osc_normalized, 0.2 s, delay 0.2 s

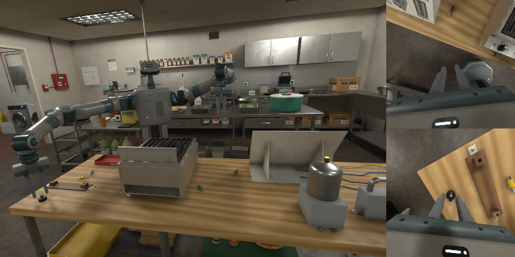R 682 -643 44, 0 0 -100, -45 89 0, 36. L 545 396 308, 0 0 -100, 0 -100 0, 29. Base. Camera 1675 -146 553, -92 28 -27, 30 95 -6

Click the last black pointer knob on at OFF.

[0.000, 0.000, 0.000, 0.000, 0.000, 0.000, 0.44, 0.000, 0.000, 0.000, 0.000, 0.000, 0.000, 0.55, 0.000, 0.000, 0.000]
